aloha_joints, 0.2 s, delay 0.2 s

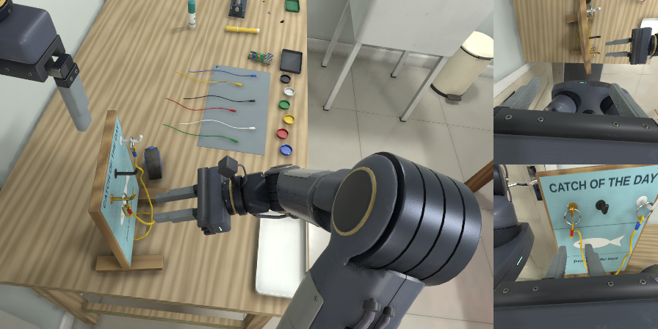R joints -6 39 -10 110 60 71 36, 390 -5 1008, -21 93 -31, 97 22 0, 28. L joints -44 10 -9 75 -15 106 32, 360 115 1269, 0 0 -100, 0 -100 0, 110. Torso joints 529. Camera 124 -135 1589, 56 -1 -83, 15 -98 11
[-0.766, 0.183, -0.151, 1.305, -0.267, 1.853, 0.564, 1.00, -0.101, 0.672, -0.166, 1.914, 1.045, 1.245, 0.625, 0.26, 0.529]

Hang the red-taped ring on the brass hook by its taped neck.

[-0.765, 0.183, -0.151, 1.305, -0.267, 1.853, 0.564, 1.00, -0.058, 0.580, -0.245, 1.833, 0.884, 1.354, 0.730, 0.64, 0.528]
